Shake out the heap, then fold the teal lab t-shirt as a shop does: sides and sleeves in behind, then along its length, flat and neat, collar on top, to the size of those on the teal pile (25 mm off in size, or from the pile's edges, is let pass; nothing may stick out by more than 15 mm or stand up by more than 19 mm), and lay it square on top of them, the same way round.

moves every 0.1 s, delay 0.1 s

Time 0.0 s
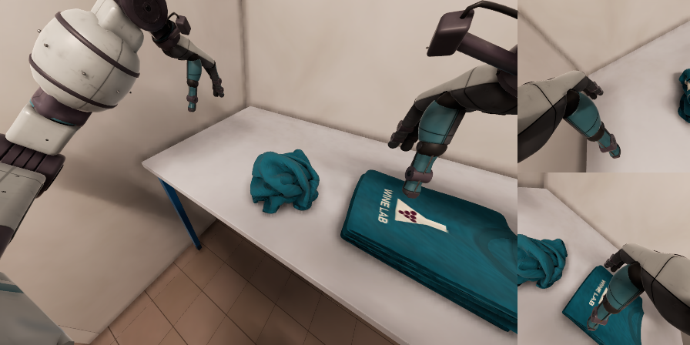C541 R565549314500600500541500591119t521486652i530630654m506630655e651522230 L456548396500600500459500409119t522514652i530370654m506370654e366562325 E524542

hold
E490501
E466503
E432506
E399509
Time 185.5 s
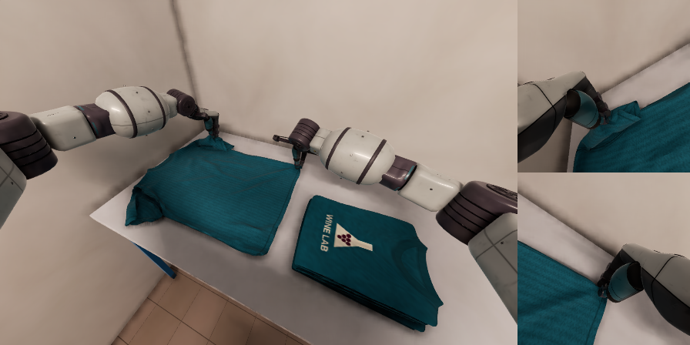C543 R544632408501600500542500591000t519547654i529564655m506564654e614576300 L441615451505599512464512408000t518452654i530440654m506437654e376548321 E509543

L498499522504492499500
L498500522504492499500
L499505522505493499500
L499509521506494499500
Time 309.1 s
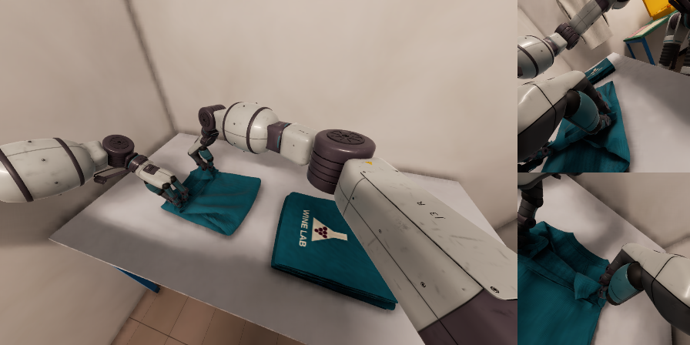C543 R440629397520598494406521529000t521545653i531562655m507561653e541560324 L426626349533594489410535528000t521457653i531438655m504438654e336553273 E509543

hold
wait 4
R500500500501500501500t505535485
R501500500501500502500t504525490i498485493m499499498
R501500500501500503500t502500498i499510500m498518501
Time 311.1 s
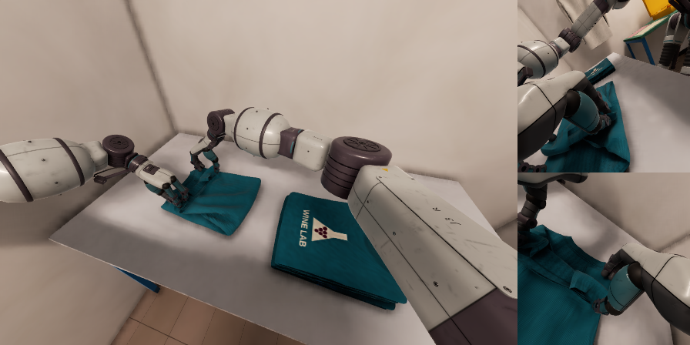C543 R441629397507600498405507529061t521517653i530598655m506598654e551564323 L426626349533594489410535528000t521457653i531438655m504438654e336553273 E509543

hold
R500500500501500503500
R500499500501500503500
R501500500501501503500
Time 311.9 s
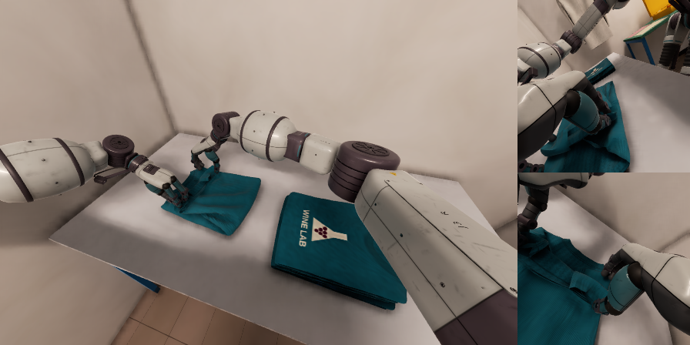C543 R441629397499600500404499530061t521517653i530598655m506598654e556567323 L426626349533594489410535528000t521457653i531438655m504438654e336553273 E509543

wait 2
R500500500500500501500
R498500500500500502500
R497500501501500503500
R495499501501500504500
R495498501502501505500
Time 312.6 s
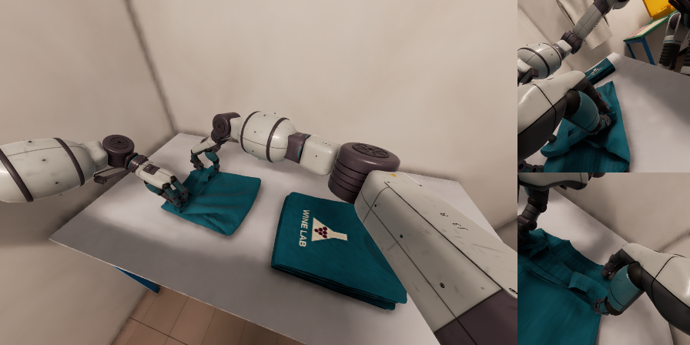C543 R440629397497600501404497529061t521517653i530598655m506598654e556568322 L426626349533594489410535528000t521457653i531438655m504438654e336553273 E509543

R494498501502501506500
R494498501502500506500
R493499501501500506500
R494499501501500505500
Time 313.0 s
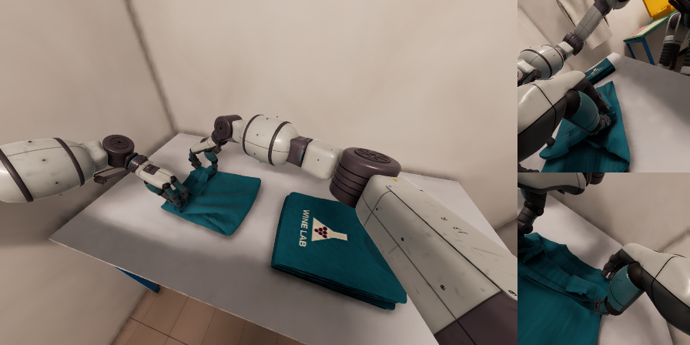C543 R437628398489599503405489530061t521517653i530598655m506598654e557571322 L426626349533594489410535528000t521457653i531438655m504438654e336553273 E509543

R494499501502500505500
R491499502502500504500
R488501503501500503500
R485501504e485499501
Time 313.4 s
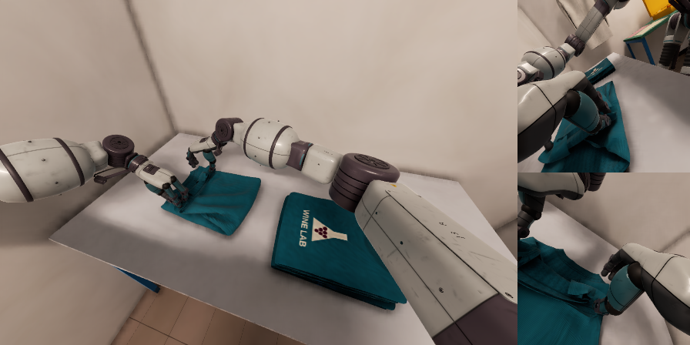C543 R434627399483598505406482530061t521517653i530598655m506598654e557574321 L426626349533594489410535528000t521457653i531438655m504438654e336553273 E509543

R483501504e483491504
R483500506e483486504
R484501505e482491503
R486499505e483495501
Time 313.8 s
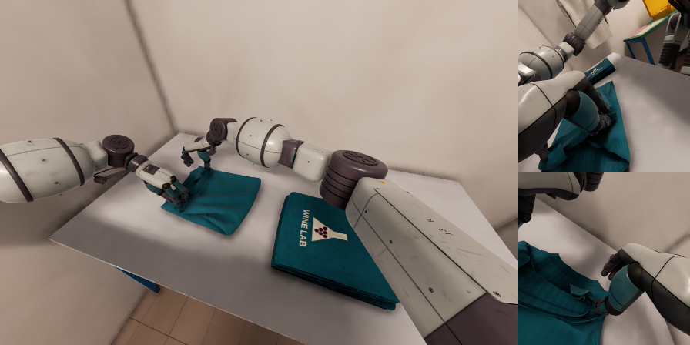C543 R427628400481598505406481530061t521517653i530598655m506598654e551571322 L426626349533594489410535528000t521457653i531438655m504438654e336553273 E509543

R487500503e484499500
R490500503e487500500
R492501502e491500499
R496501502
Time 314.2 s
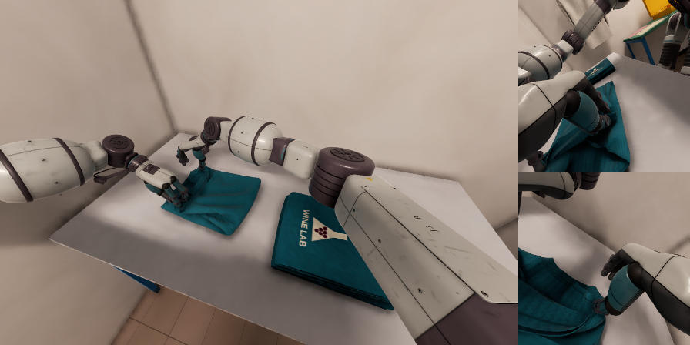C543 R422627402481598505406481530061t521517653i530598655m506598654e544570322 L426626349533594489410535528000t521457653i531438655m504438654e336553273 E509543

hold
hold
hold
hold
R499500500 L499501500501500501500
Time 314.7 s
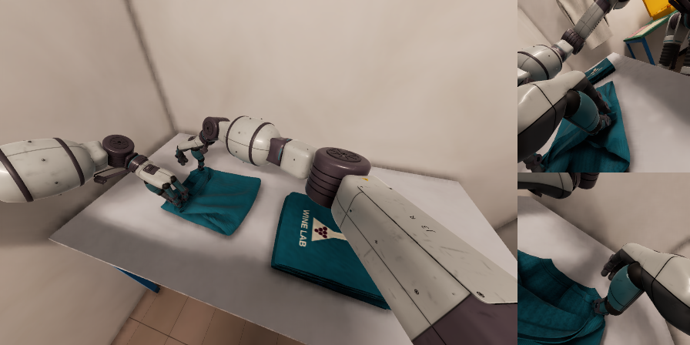C543 R421628403481598506406481530061t521517653i530598655m506598654e542570322 L426626349533594489410535528000t521457653i531438655m504438654e336553273 E509543

R498500501 L499502500501500503500
R496499501 L499502500502500505500
R495499501 L499503500502500506500
R495500501 L499504499502500507500
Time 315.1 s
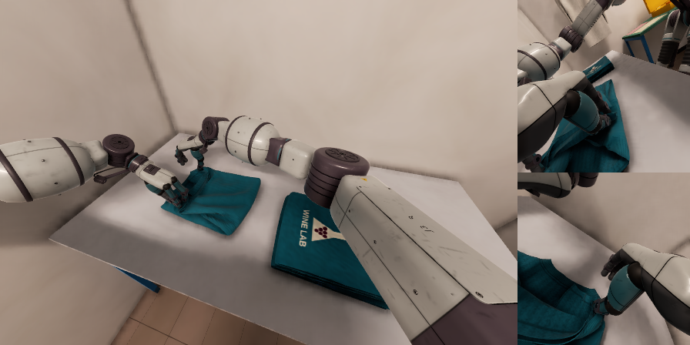C543 R420628403481598506406481530061t521517653i530598655m506598654e541570322 L425626349529595491409531528000t521457653i531438655m504438654e336553273 E509543

R495500502 L499504499502500507500
R496500502501500501500 L499503500502500505500
R497500501 L499502500501500504500
hold
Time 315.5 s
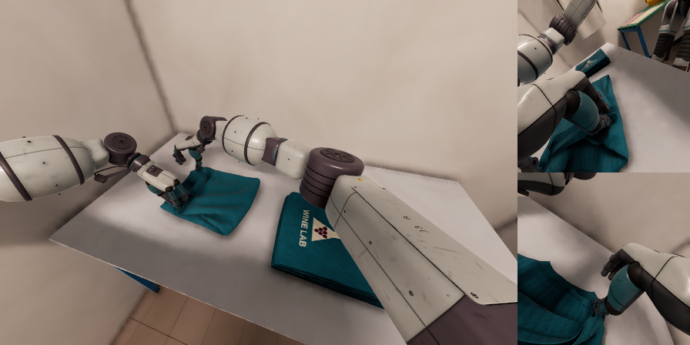C543 R418627403481598506407480529061t521517653i530598655m506598654e539570322 L425628349521598494407522529000t521457653i531438655m504438654e335552273 E509543

hold
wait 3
L499501500
hold
hold
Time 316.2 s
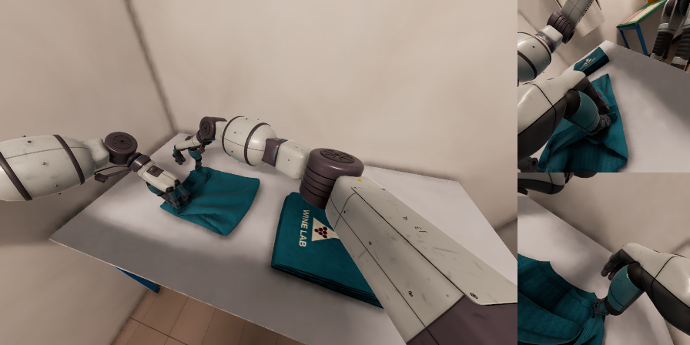C543 R418628403481598506407480529061t521517653i530598655m506598654e539571322 L424628349519598494406520529000t521457653i531438655m504438654e335552273 E509543

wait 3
L500499500501500502500t504464485i498523489m502509495
L501499500502500503500t502481493i499507496m501496499
L501499499502501504500t500510500i500480501m500477501
L501499499501500505500t500529501i500467501m501464502
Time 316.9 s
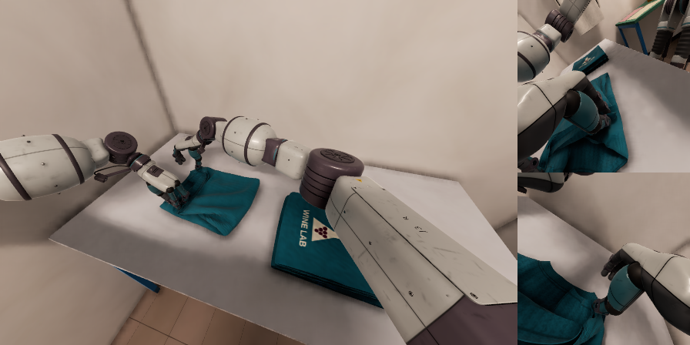C543 R418628403481598506407480529061t521517653i530598655m506598654e539571322 L424628349517598495406518529000t521457653i530437655m505437654e335552272 E509543

L501499499501500505500t500533501i499464499m501468501
L501499500501500504500t500522500
L501500500501500504500t500507499i500490499
L501499499501500504500i500498500
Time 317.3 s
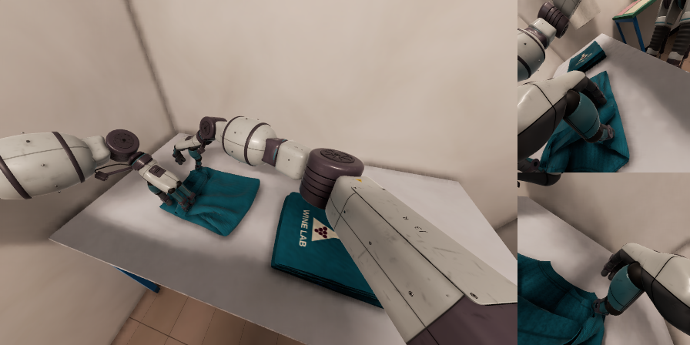C543 R418628403481598506407480529061t521517653i530598655m506598654e539571322 L424628349511599497405511530064t521485654i529401655m506401655e335551273 E509543

L502499499502500504500t500499500
L501499500502500504500i500501500
L501499500502500504500
L501499499501500504500
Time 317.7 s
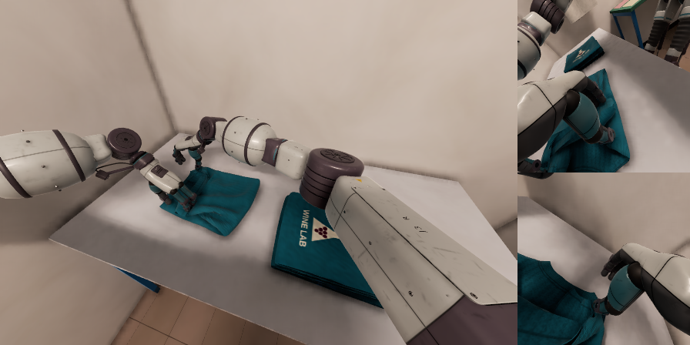C543 R418628403481598506407480529061t521517653i530598655m506598654e539571322 L424628349505600499405505530066t521485653i530398655m506399655e336551273 E509543

L501499499501500505500
L501500500501500505500
L501499500501500504500
L501499500501500504500
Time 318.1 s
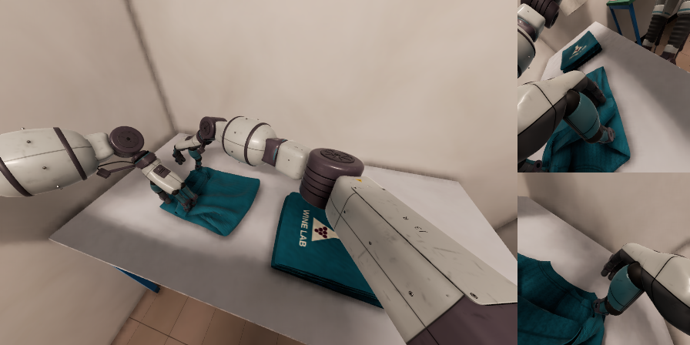C543 R418628403481598506407480529061t521517653i530598655m506598654e539571322 L425627349498600501405498530066t521485653i530399655m506399655e336550274 E509543

L501499499502500504500
L501499499502500504500
L501499500501500504500
L502499500501500504500e502495505
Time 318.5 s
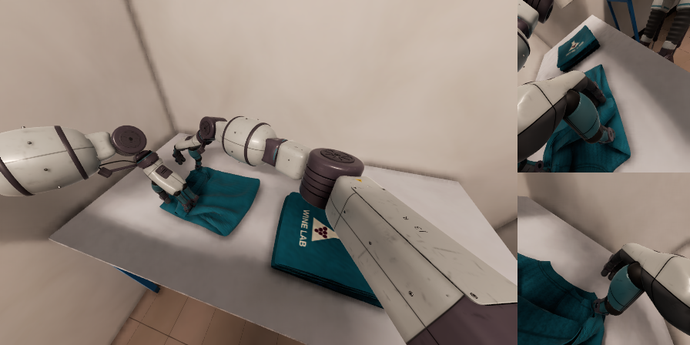C543 R418628403481598506407480529061t521517653i530598655m506598654e539571322 L425627348492600503405492530066t521485653i530399655m506399655e336550274 E509543

Le501496503
hold
hold
hold
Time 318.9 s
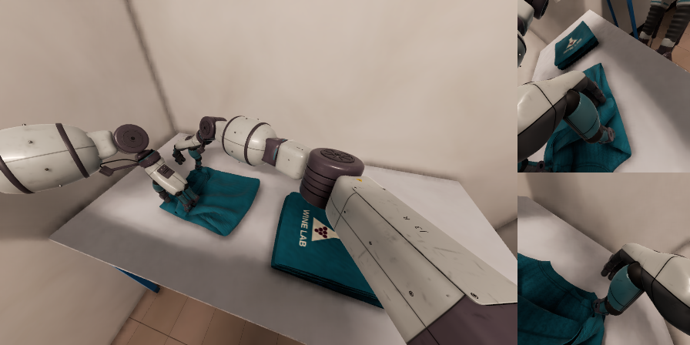C543 R418627403481598506407480529061t521517653i530598655m506598654e539570322 L425626348489599504405488530066t521485653i530399655m506399655e336549275 E509543

hold
L499500501500500501500
L497500501500500502500
L496500501501501503500
L494499502501500504500
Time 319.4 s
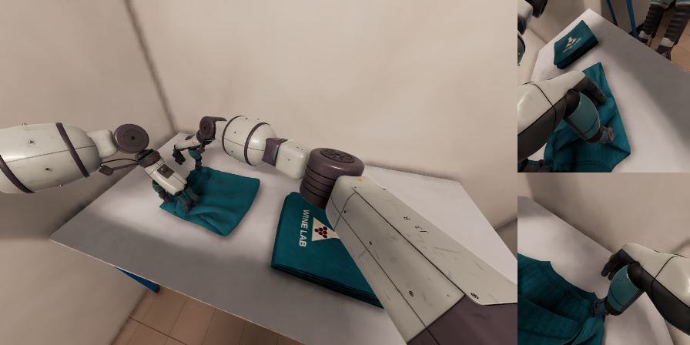C543 R418627403481598506407480529061t521517653i530598655m506598654e539570322 L424626349487599504405487530066t521485653i530399655m506399655e337549276 E509543

L493499502501500505500
L493499503501500505500
L493499503502500505500
L492498503502500505500
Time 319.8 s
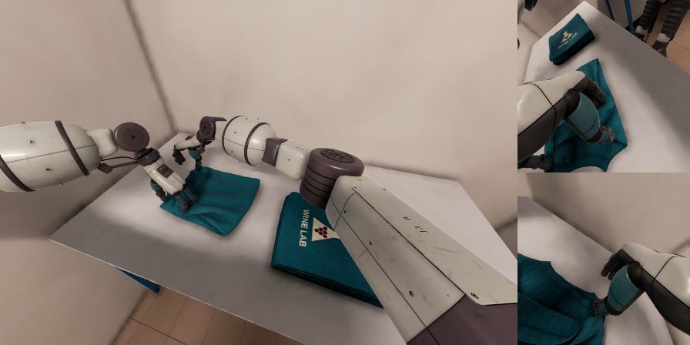C543 R418627403481598506407480529061t521517653i530598655m506598654e539570322 L421626350481598506407480530066t521485653i530399655m506399655e337548276 E509543

L490499502501500504500
L489500503
L488500504500500501500
L487500505
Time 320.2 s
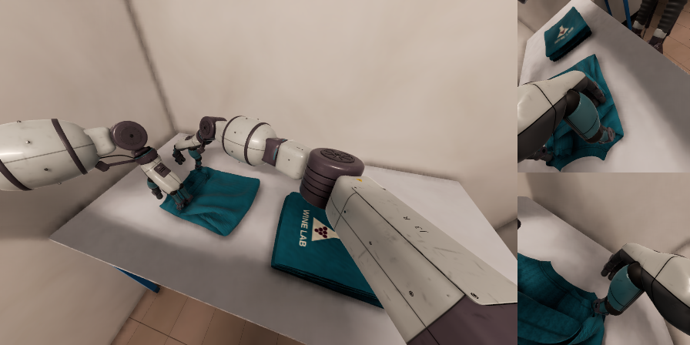C543 R418627403481598506407480529061t521517653i530598655m506598654e539570322 L417626351477597507408476529066t521485653i530399655m506399655e336548275 E509543

L486501504
L486501504
L486500504
L486500505
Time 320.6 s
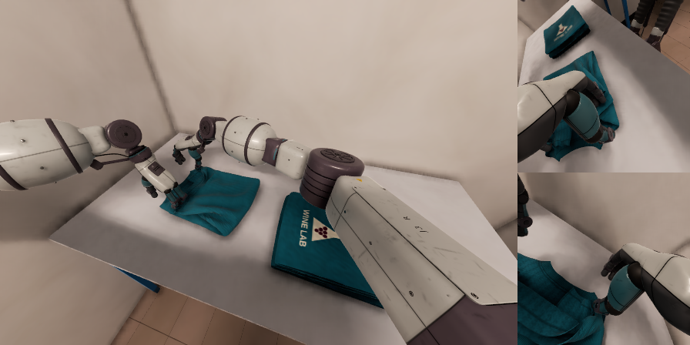C543 R418627403481598506407480529061t521517653i530598655m506598654e539570322 L411626353476597507408475529066t521485653i530399655m506399655e336548274 E509543

L486501505
L486501505
L488500504
L489500503
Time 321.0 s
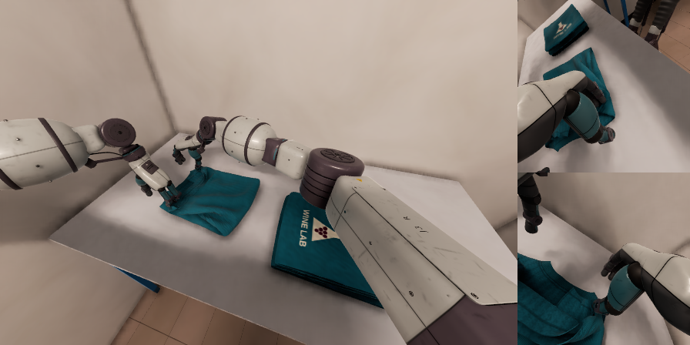C543 R418627403481598506407480529061t521517653i530598655m506598654e539570322 L405626355476597507408475529066t521485653i530399655m506399655e335548272 E509543

L491500503
L493500502
hold
hold
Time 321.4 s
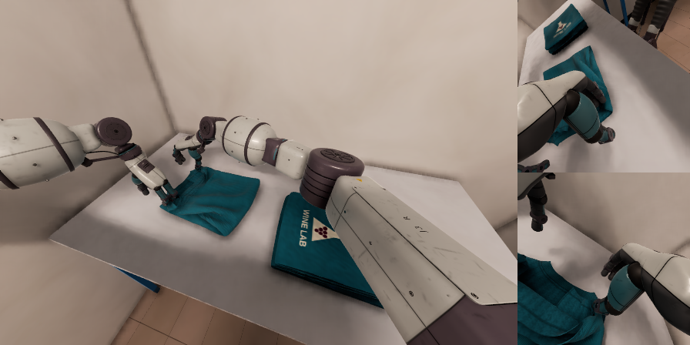C543 R418627403481598506407480529061t521517653i530598655m506598654e539570322 L402626356476597507408475529066t521485653i530399655m506399655e334547271 E509543

L500500500
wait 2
R500496501 L499498500t500498500i500502500m500502500
R500492501500500501500 L498496501t500495500i500505500m500505500
R500487501500500502500 L497494501t500492500i500508500m500509500
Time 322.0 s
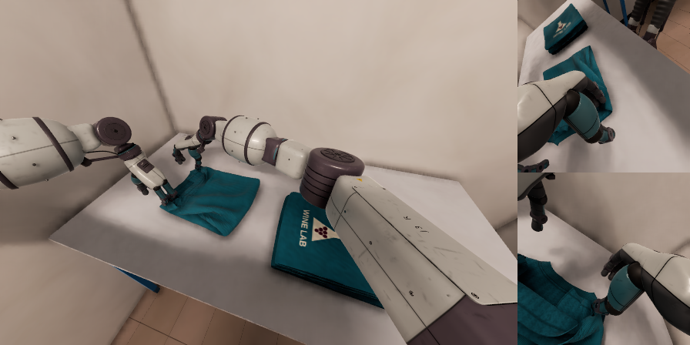C543 R418626404481598506407479529061t521517653i530598655m506598654e539570322 L402625356476597507408475529064t521484653i530400655m506400655e334547271 E509543

R501484500500499502500 L497492501t500489500i500510500m500511500
R503483500501499502500 L497490501t500489500i500511500m500511500
R507485499501500502500e514493502 L496489501t500490500i500507500m500505500
R513492496e520496502 L495488501t500497500i500505500m500505500
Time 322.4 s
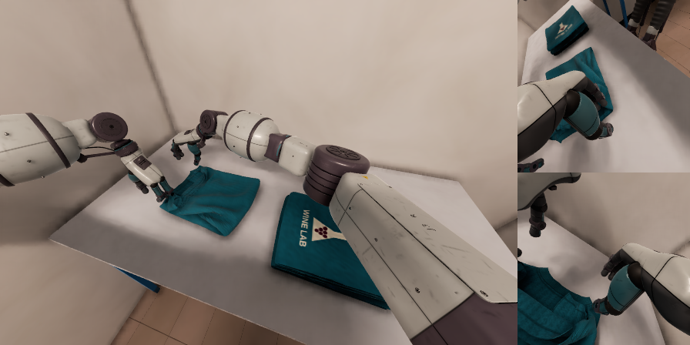C543 R419620404478597507407477528061t521517653i530598655m506598654e541569322 L401622356476597507408475529040t521472653i529412655m506412655e334547271 E509543

R518496494e524499501 L495488501t500497500i500504500m500504500
R522501493e527502500 L496491498t500498499m500502499
R522499493e527501499 L496492496t501490498i500507499m500503499
R521500492e526501498 L496493493500500499500t500500499i500501500m500501500
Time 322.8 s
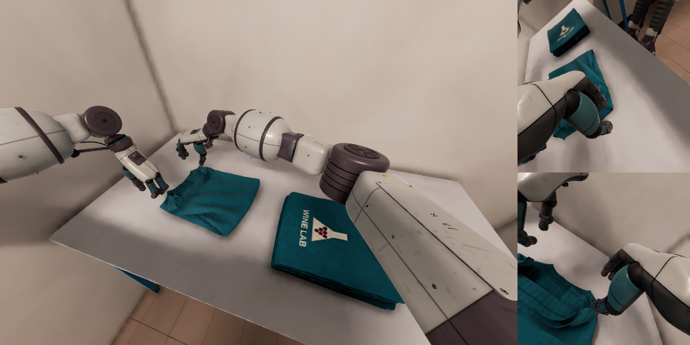C543 R426619401477597508407476529061t521517653i530598655m506598654e551568323 L398618356476597507408475529031t521468653i529417655m506416654e333546269 E509543

R521500492e525501498 L495494491t500496499i500503499m500502500
R522500493e525501498 L494495489499500498500t499503501i500497500m500499500
R520501493e523501497 L495495489m500499500
R514508495e514505497 L495495490
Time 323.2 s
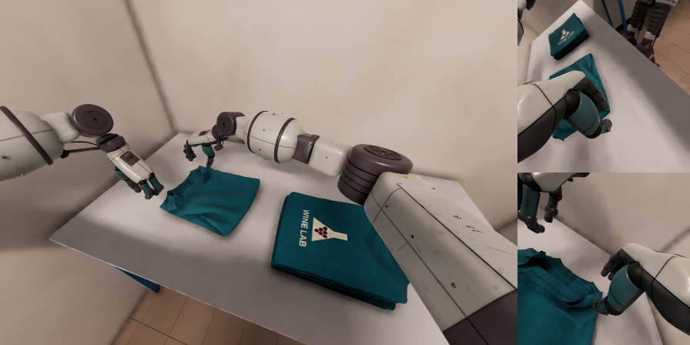C543 R435619398477597508407476529061t521517653i530598655m506598654e562568322 L396615352478597507407477529027t521466653i529418654m506417654e332544265 E509543

R507515496e506508497 L495495490500500499500
R502519497e501511497 L496496491500500498500
R500518498e499510498 L496496492
R500515499e498508498 L496497494499500499500
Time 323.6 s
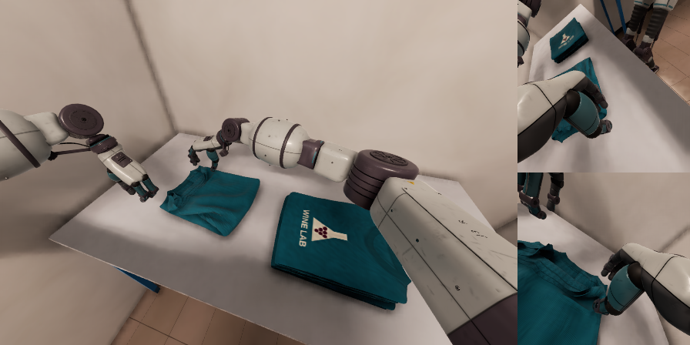C543 R438624397477597507407476529061t521517653i530598655m506598654e566571321 L395613348480598507407479529030t521467653i529417654m506417654e330543260 E509543

R500511500e498505499 L498497495
hold
L500500499
hold
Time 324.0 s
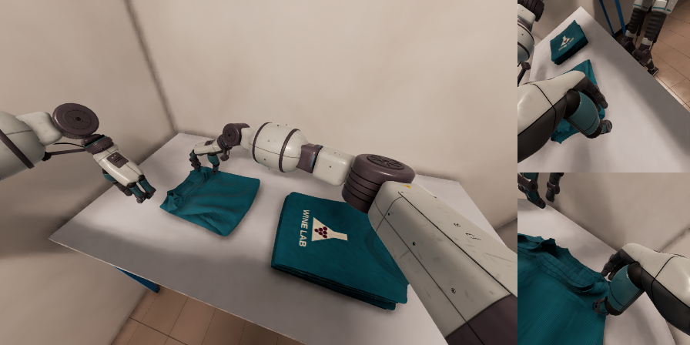C543 R438628397477597507407476529061t521517653i530598655m506598654e565573320 L394613346481598506407480530030t521467653i529417654m506417654e329543258 E509543

hold
R497501499
R494501499
R490501499
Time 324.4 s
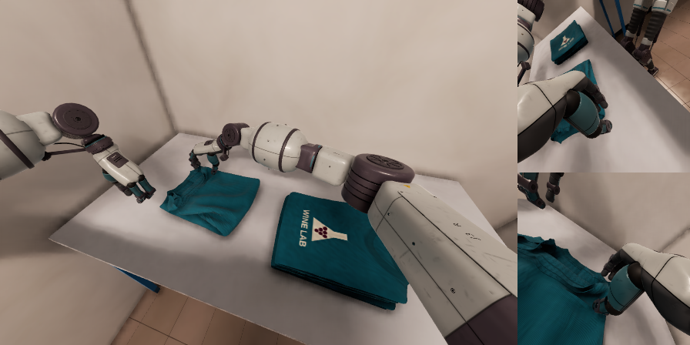C543 R437628396477597507407476529061t521517653i530598655m506598654e565573320 L394613346481598506407480530030t521467653i529417654m506417654e329543258 E509543

R488500499
R485500498500500501500
R485500498
R484501498
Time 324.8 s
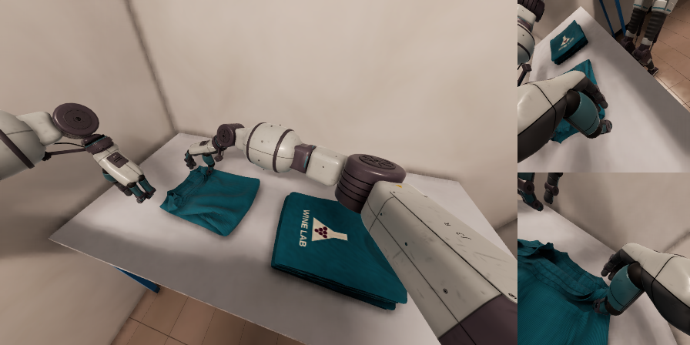C543 R432628396476597507407475529061t521517653i530598655m506598654e561574320 L394613346481598506407480530030t521467653i529417654m506417654e329543258 E509543

R483501497
R484501495t500501500e489497502
R485500493e492495502
R485499492
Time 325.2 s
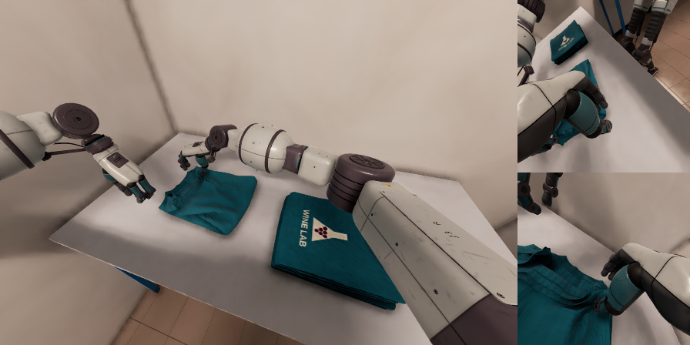C543 R425629394476597507407475529061t521517653i530598655m506598654e556574321 L394613346481598506407480530030t521467653i529417654m506417654e329543258 E509543

R486500492
R488500493
R488500493
R490500494
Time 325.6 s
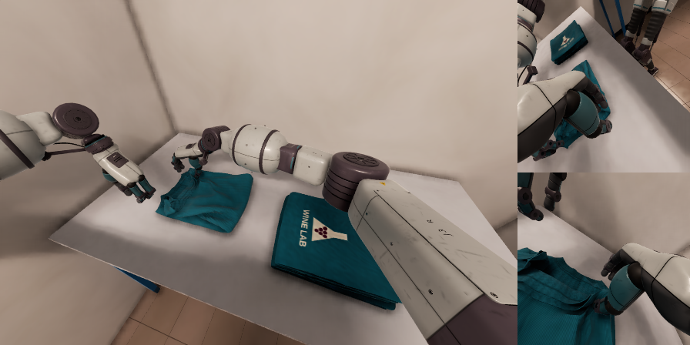C543 R420629391476597507407475529061t521517653i530598655m506598654e553573321 L394613346481598506407480530030t521467653i529417654m506417654e329543258 E509543

R493500496
hold
R499500499
R500500500t500501499
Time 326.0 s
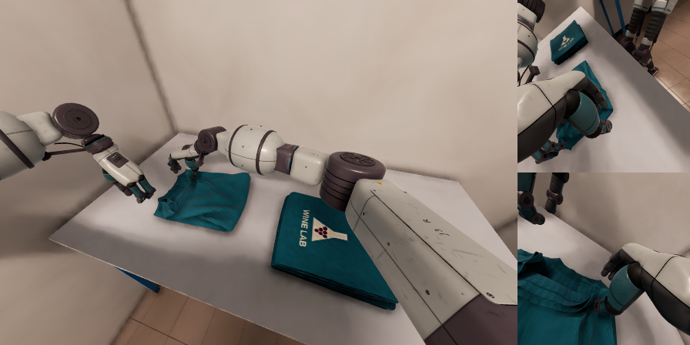C543 R417629390476597507407475529060t521517653i530598655m506598654e551573321 L394613346481598506407480530030t521467653i529417654m506417654e329543258 E509543

hold
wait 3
R501494499500502499500t500497501i500503500m500503500 L501500500500499500500
R502487498499504498500t500493501i500507500m500507500 L503500500
R503478497499506497500t500489501i500510500m500509500e507474506 L506500499
